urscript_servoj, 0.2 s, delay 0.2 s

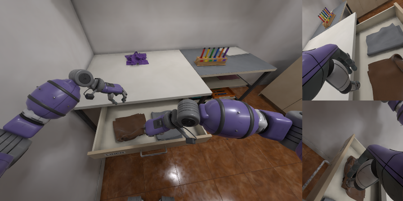R joints 82 46 -86 124 63 -48 -24, 357 -11 860, 21 3 -98, -13 99 0, 2, tips 15 35 124, 21 51 125, 4 53 125, -13 59 121. L joints 65 45 -39 93 75 -68 -31, 534 182 890, 1 0 -100, -52 86 0, 26, tips 15 -27 124, 24 -68 125, 6 -68 125, -10 -40 66. Torso joints 446. Base. Head 0 49. Camera 159 0 1327, 66 0 -75, 0 -100 0
servoj([1.4288, 0.7960, -1.4989, 2.1705, 1.1022, -0.8410, -0.4192]) # right
rq_move(251) # right
set_thumb([0.015, 0.035, 0.124]) # right
set_index([0.021, 0.051, 0.125]) # right
set_middle([0.004, 0.053, 0.125]) # right
set_ring([-0.013, 0.059, 0.121]) # right
servoj([1.1311, 0.7792, -0.6871, 1.6195, 1.3125, -1.1892, -0.5492]) # left
rq_move(186) # left
set_thumb([0.015, -0.027, 0.124]) # left
set_index([0.024, -0.068, 0.125]) # left
set_middle([0.006, -0.068, 0.125]) # left
set_ring([-0.010, -0.040, 0.066]) # left
set_torso([0.446])
set_base([0.000, 0.000, 0.0000])
set_head([0.0015, 0.8503])

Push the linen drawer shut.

servoj([1.2876, 1.0810, -1.5220, 2.3540, 0.8835, -0.6837, -0.4810]) # right
rq_move(255) # right
set_thumb([0.015, 0.042, 0.124]) # right
set_middle([0.004, 0.051, 0.125]) # right
set_ring([-0.013, 0.051, 0.121]) # right
servoj([1.1264, 0.7589, -0.6940, 1.7188, 1.1289, -1.1738, -0.2112]) # left
rq_move(177) # left
set_thumb([0.015, -0.024, 0.125]) # left
set_index([0.024, -0.069, 0.125]) # left
set_middle([0.006, -0.069, 0.126]) # left
